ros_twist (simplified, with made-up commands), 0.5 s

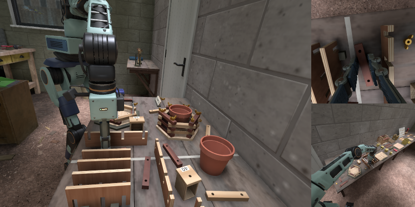R 620 -344 25, 0 0 -100, -75 66 0, 24. Base. Camera 914 -596 334, -45 81 -38, 85 51 8

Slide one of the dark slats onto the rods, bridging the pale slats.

twist: {linear: {x: 0.000, y: 0.000, z: 0.000}, angular: {x: 0.00, y: 0.00, z: 0.00}}
gripper: {position: 0.009}
cmd_vel: {linear: {x: 0.000, y: 0.000}, angular: {z: 0.000}}
